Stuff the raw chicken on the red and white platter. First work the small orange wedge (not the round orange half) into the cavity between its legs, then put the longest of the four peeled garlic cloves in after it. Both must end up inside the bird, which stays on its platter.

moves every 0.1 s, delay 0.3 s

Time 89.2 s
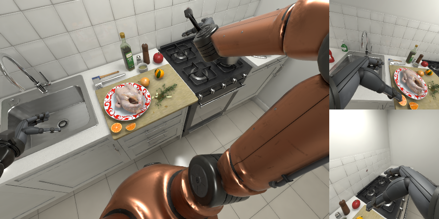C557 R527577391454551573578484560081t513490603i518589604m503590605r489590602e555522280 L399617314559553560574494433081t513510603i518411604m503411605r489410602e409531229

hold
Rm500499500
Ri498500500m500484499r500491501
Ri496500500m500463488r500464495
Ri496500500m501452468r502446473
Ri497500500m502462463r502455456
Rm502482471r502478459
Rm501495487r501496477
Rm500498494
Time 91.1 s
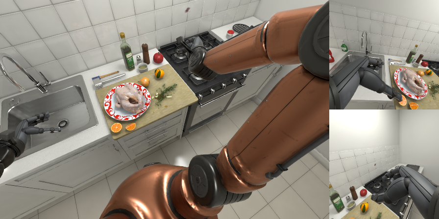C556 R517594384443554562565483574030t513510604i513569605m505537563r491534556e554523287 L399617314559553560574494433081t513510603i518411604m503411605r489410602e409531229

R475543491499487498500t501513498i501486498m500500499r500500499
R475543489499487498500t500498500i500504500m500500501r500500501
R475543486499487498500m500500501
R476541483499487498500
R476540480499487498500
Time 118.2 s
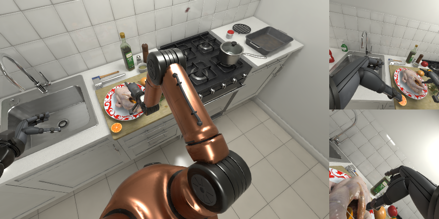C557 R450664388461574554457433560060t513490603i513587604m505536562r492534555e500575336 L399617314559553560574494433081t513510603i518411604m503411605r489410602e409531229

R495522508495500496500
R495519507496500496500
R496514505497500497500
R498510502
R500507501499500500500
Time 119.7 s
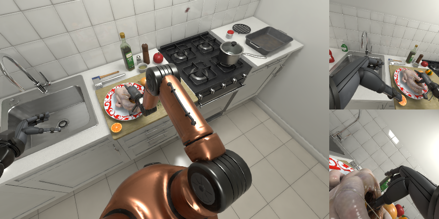C556 R445677395460573555457432559061t512488603i513587604m505536562r492534555e497591338 L399617314559553560574494433081t513510603i518411604m503411605r489410602e409531229

R500495499498500498500t502503501
R501494497496500497500t502503501
R503494495494500496500t501504501e498483497
R505495493494500495500t500504501
R504497495496500497500t499500501
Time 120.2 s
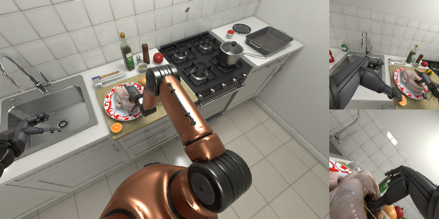C557 R445676395459572556457431559060t513490602i513587604m505536562r492534555e498590338 L399617314559553560574494433081t513510603i518411604m503411605r489410602e409531229

Rt499497500
Rt499496500
hold
hold
hold
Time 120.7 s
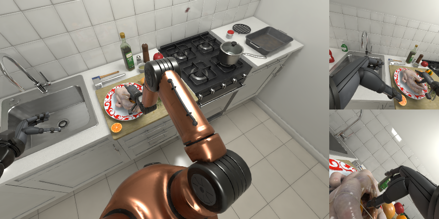C556 R446675393464579550454438564057t514492604i513587604m505536562r492534555e497583337 L399617314559553560574494433081t513510603i518411604m503411605r489410602e409531229

R498504500499500499500
R495508500497500498500
R495509500497500498500
R498507501498500498500
R499505501501500500500
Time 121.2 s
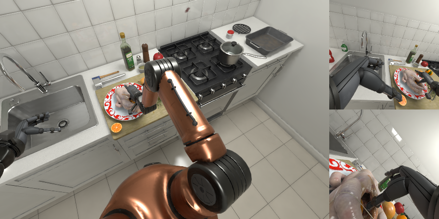C557 R446675393464579549454439564060t513490603i513587604m505536562r492534555e497584337 L399617314559553560574494433081t513510603i518411604m503411605r489410602e409531229

R498502502504500503500
R498501503507500506500
R497501504509500507500
R497502505510500507500t499502501
R497503506510501507500
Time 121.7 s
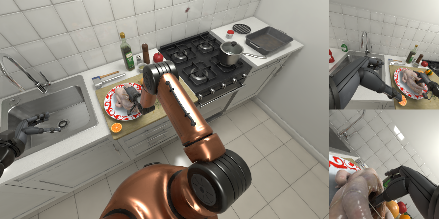C556 R444678393464580549453440564060t513489603i513587604m505536562r492534555e496587337 L399617314559553560574494433081t513510603i518411604m503411605r489410602e409531229

R497504506509501507500t499506502
R498504506509500506500t499509503
R498503505t499512504
R499502504502500501500t499512504
R500501501497500498500t502508502
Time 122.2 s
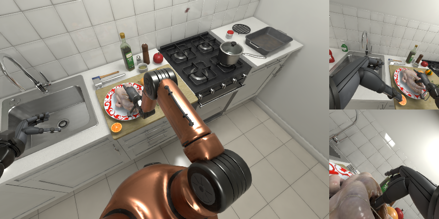C556 R442677395456567560461426555067t513482600i513587604m505536562r492534555e495595338 L399616314559553560574494433081t513510603i518411604m503411605r489410602e409531230

R502498499494500495500
R504496497492500494500t502503501
R505495495491500494500t502501501
R504496496494500496500t501499500
Rt500497499
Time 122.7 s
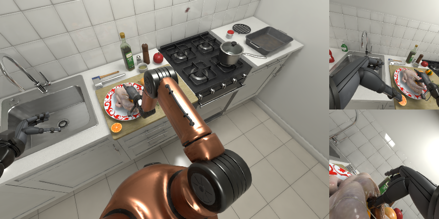C556 R443675395458570558459428556056t512494604i513587604m505536562r492534555e496591337 L399617314559553560574494433081t513510603i518411604m503411605r489410602e409531229

Rt500496499
Rt499496499
hold
hold
hold
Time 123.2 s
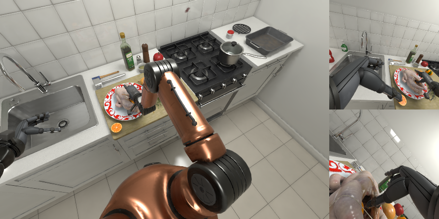C557 R445674393463577552455436563057t513492604i513588604m505536562r492534555e497585337 L399617314559553560574494433081t513510603i518411604m503411605r489410602e409531229

hold
hold
hold
hold
hold
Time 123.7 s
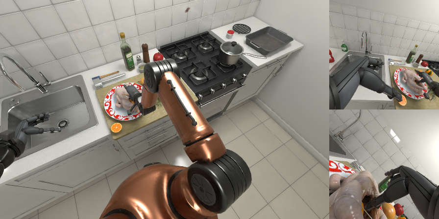C557 R445674393463577552455436562059t512490603i513588604m505536562r492534555e497585337 L399617314559553560574494433081t513510603i518411604m503411605r489410602e409531229

hold
hold
hold
hold
hold
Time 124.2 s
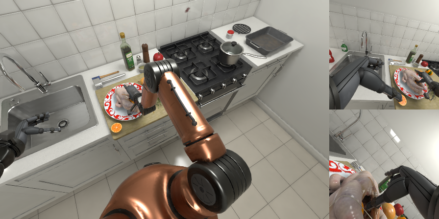C557 R445674393463577552455436562059t512490603i513588604m505536562r492534555e497585337 L399617314559553560574494433081t513510603i518411604m503411605r489410602e409531229

hold
hold
hold
hold
R499505501497500498500
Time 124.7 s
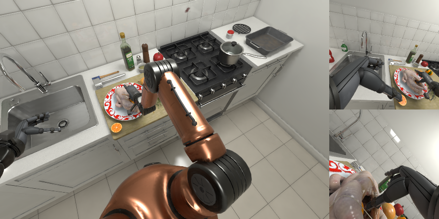C557 R445674393463577552455436562059t512490603i513588604m505536562r492534555e497585337 L399617314559553560574494433081t513510603i518411604m503411605r489410602e409531229

R498511502494500496500
R498512501494500496500
R499511501496500497500
R499507501500500499500
R500504501503500502500t500499500
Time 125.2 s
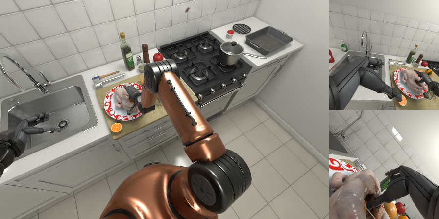C557 R445677393465580548453440565059t512490603i513588604m505536562r492534555e497585337 L399617314559553560574494433081t513510603i518411604m503411605r489410602e409531229

R500503503506500504500
R499502504508500506500
R498502504510500508500
R498501505512500508500t499503501
R498502506511500507500t499505502
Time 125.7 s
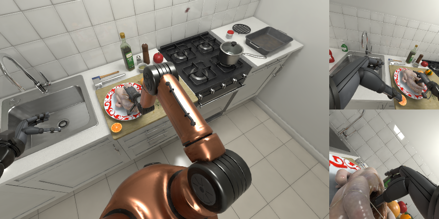C556 R444679394464579549454439565061t513488603i513588604m505536562r492534555e496588338 L399617314559553560574494433081t513510603i518411604m503411605r489410602e409531230

R498503506509500506500t498508503
R499504505507500505500t498510504
R499505505t497512504
Rt497512504
hold
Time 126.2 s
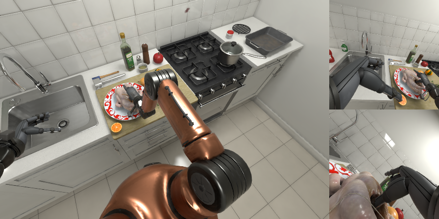C556 R443677396456566560461425554067t514482600i513588604m505536562r492534555e496596338 L399617314559553560574494433081t513510603i518411604m503411605r489410602e409531230

Rt495506501
hold
Rt494505501
R500501503501500500500
Rt494503500
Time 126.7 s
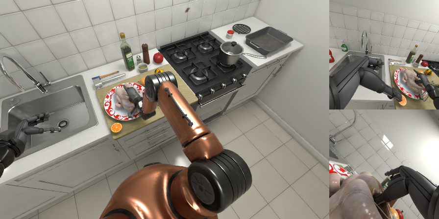C556 R443678396454564562463423552059t515491604i513588604m505536562r492534555e496598338 L399617314559553560574494433081t513510603i518411604m503411605r489410602e409531230

Rt494503500
Rt494502500
Rt495501500
Rt495500500
hold
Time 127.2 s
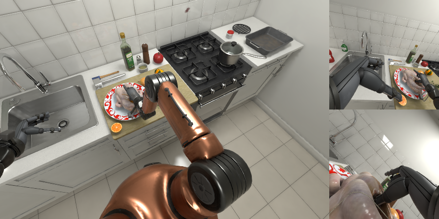C556 R442678396454564562463423552057t513492604i513588604m505536562r492534555e496598338 L399617314559553560574494433081t513510603i518411604m503411605r489410602e409531230

Rt495501500
Rt496501500
R501500502500500499500t496500500
R502498500497500497500
R502498498494500495500
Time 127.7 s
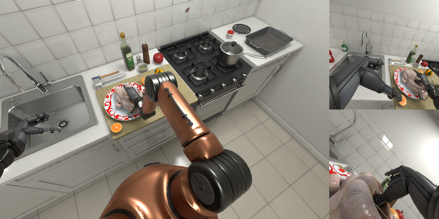C556 R442678396454564562463423552059t512491604i513588604m505536562r492534555e496598338 L399617314559553560574494433081t513510603i518411604m503411605r489410602e409531230

R502499496491500493500t497499499
R502500495491500493500t500499500
R502503496492500494500t503499500
R501506498494500495500t504499500
R500507501497500497500
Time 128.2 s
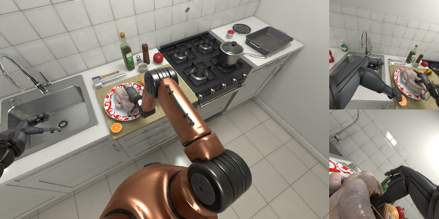C557 R443678394459572556458431559058t509491603i513588604m505536562r492534555e496592337 L399617314559553560574494433081t513510603i518411604m503411605r489410602e409531229

R499506501500500500500
R500503501503500503500
R499501502506500505500
R498500504507500505500
R498498504508500505500
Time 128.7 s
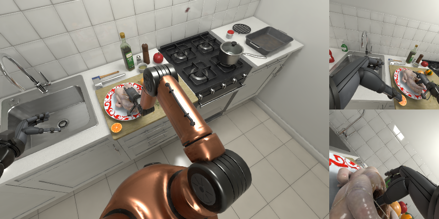C557 R444681394464579550454439564060t512490603i513588604m505536562r492534555e496590337 L399617314559553560574494433081t513510603i518411604m503411605r489410602e409531229

R498498504509500506500
R499498504509500507500t501500500
R500498504508500506500
R500499502506500504500
R500499501504500503500
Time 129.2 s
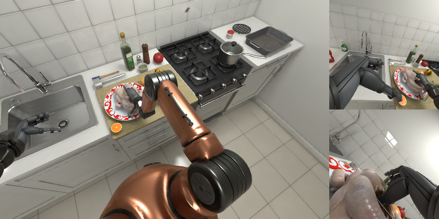C557 R443681396457568559460427555060t512489603i513588604m505536562r492534555e496598338 L399617314559553560574494433081t513510603i518411604m503411605r489410602e409531229

R500498500501500501500
R501496498499500499500
R503493496497500498500t499501500
R505491494496500497500
R506488492495500497500
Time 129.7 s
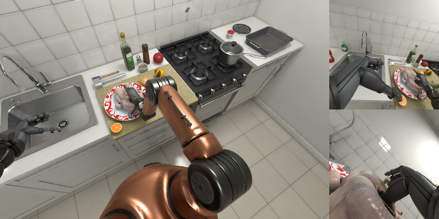C557 R442680397453559565466419548061t513489603i513588604m505536562r492534555e496603338 L399617314559553560574494433081t513510603i518411604m503411605r489410602e409531229

R507487491496500497500
R507484491495500496500
R508481492494500495500
R509478492494500496500
R509478491495500497500
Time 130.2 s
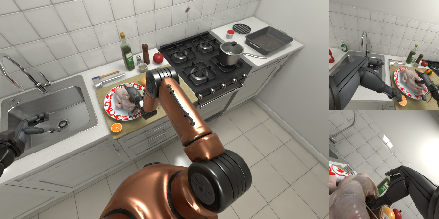C557 R445675394456566561462425554059t512490603i513588604m505536562r492534555e497592338 L399617314559553560574494433081t513510603i518411604m503411605r489410602e409531229

R507484494497500498500
R503493498
hold
hold
hold
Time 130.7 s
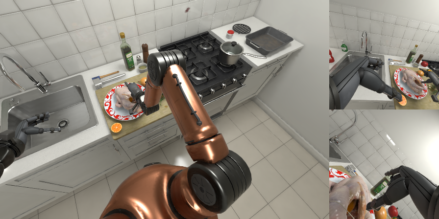C556 R450664389461574555457433560059t512490603i513588604m505536562r492534555e501576337 L399617314559553560574494433081t513510603i518411604m503411605r489410602e409531229

hold
hold
hold
hold
hold
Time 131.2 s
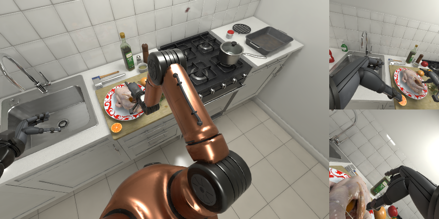C557 R450664389461574554457433560059t512490603i513588604m505536562r492534555e501575336 L399617314559553560574494433081t513510603i518411604m503411605r489410602e409531229

hold
hold
hold
hold
hold
